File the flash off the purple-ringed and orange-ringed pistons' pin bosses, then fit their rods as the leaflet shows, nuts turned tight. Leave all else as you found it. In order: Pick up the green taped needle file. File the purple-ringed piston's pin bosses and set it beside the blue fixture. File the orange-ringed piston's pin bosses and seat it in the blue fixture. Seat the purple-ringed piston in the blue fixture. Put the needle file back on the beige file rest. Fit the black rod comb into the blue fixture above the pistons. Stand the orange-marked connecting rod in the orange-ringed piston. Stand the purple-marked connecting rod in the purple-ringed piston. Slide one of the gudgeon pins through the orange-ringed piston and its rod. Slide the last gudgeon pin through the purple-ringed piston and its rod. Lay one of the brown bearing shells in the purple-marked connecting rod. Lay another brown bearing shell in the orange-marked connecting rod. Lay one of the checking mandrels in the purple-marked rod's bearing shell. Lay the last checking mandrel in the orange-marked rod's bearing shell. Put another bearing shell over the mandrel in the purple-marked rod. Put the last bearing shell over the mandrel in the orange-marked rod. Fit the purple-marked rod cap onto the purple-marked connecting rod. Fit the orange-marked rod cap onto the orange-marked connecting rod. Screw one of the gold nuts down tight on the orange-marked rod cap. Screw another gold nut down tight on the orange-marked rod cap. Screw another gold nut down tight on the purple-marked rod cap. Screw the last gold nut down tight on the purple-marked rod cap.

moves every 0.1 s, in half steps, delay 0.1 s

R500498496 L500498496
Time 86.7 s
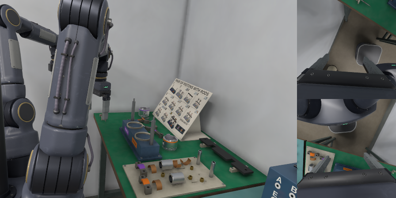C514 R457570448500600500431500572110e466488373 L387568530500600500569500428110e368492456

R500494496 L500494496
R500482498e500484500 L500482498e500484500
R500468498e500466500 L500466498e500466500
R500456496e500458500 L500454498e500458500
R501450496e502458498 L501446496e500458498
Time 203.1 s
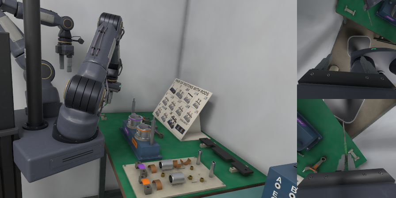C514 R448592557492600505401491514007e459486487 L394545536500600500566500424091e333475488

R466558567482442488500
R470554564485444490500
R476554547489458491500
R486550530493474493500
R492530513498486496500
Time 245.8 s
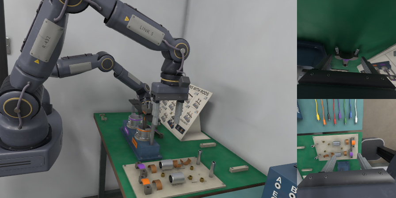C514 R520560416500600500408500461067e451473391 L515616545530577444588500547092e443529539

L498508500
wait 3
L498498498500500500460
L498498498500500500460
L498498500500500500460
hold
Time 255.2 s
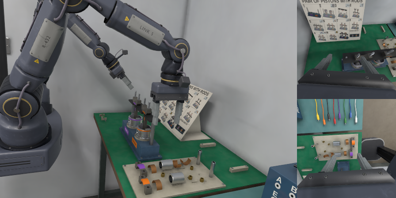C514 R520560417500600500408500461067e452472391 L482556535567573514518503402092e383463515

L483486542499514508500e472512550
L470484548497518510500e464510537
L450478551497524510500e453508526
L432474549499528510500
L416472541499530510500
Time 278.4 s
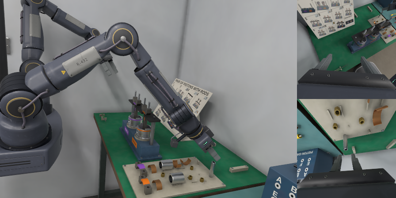C514 R574597438569571514480500598030e479499423 L455547555556582489480500402092e360466524

Re502502500
Re502500500
Re502502500
Re500502498
Re500502498
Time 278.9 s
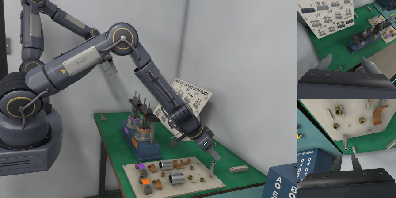C514 R574597437569571514481500598030e479499423 L455547555556582489480500402092e360466524

Re502500500
Re502500500
Re502502500
Re500502498
Re500502498
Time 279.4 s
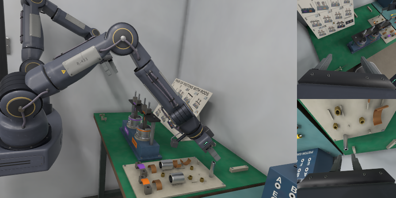C514 R574597437569571514481500598030e479499423 L455547555556582489480500402092e360466524

R496506499
R496520499
R498530500500500498500
R500530500
R498528500
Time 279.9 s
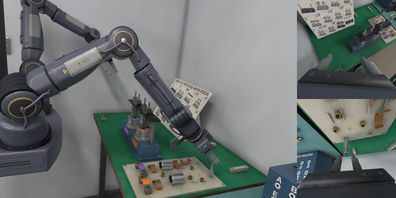C514 R574601437569571514481500598030e479502431 L455547555556582489480500402092e360466524

R498522498
R498514498
hold
hold
hold
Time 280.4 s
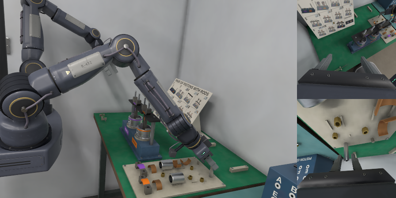C514 R574606437569571514481500598030e479508437 L455547555556582489480500402092e360466524

hold
hold
R498500500
hold
R498498500
hold
hold
R498498498500500500470
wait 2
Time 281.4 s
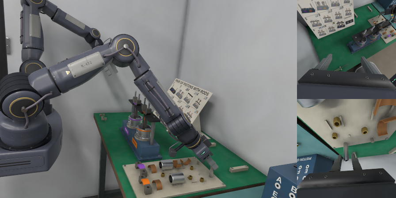C514 R574606438569571514480500598030e479508437 L455547555556582489480500402092e360466524

hold
hold
hold
R498490500
R496460500502502500500
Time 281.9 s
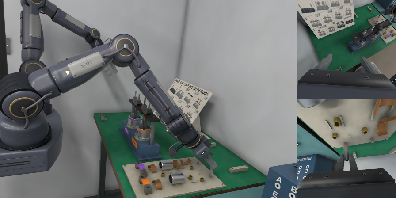C514 R574606438569571514480500598015e479508437 L455547555556582489480500402092e360466524

R494436501504504500500
R490438503508506501500
R490450501512510502500
R488456503515512504500e502464389
R491452505514514502500e502472387
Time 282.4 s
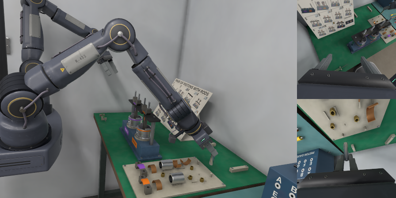C514 R572592439569571514487493599015e476496425 L455547555556582489480500402092e360466524

R487430506521518503500e487470411
R477410513529526506500e469462431
R472396518533530508500
R472398518533532508500
R466400520537534507500
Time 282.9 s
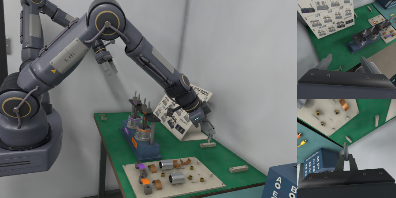C514 R567570441569571515510470595015e471486402 L455547555556582489480500402092e360466524

R455408528539536509500
R439428540539538509500
R420450550539538509500
R412476553537536509500e445462527
R410490556535534510500
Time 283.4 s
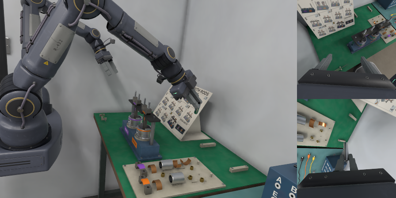C514 R551551452569571517543441568015e456474399 L455547555556582489480500402092e360466524

R409498558535534510500
R409500558533534510500
R407498558535534510500
R407498558535534510500
R407500558535534510500
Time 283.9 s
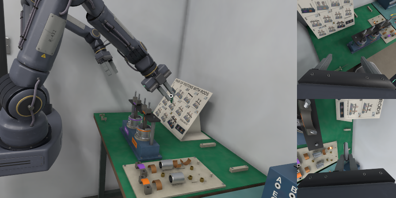C514 R526550467568571519565430530015e444467406 L455547555556582489480500402092e360466525

R405500558535534510500
R406500556533532510500
R408500556533532510500
R407500558536534512500
R407500558534534512500e468494536
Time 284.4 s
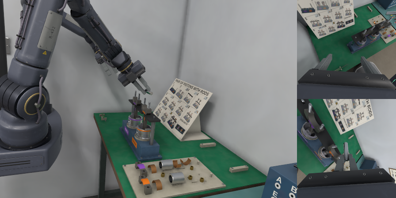C514 R501551484567571521574434485015e436465411 L455547555556582489480500402092e361466525

R410504556534534512500
R410512556536536512500
R418534551540536511500
R431560543540538513500
R449582529538538513500
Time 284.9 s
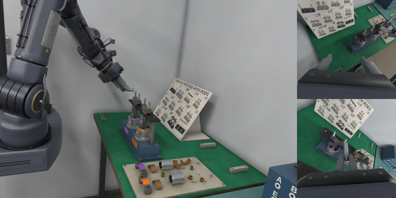C514 R477556499567571523568455442015e427464424 L455547555556582489480500402092e361466525

R462594521538536511500
R470600516536532512500
R473602513536532514500
R477600513532532512500e469552593
R484592514528528511500
